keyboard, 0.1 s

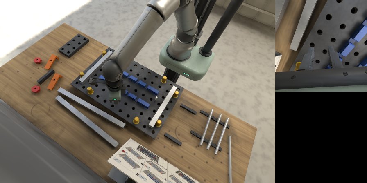R -56 685 341, 1 100 0, -6 0 100, 32. Base. Camera 807, 6 87 49, 100 -7 0

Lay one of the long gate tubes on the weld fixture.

> a18 f1 e4
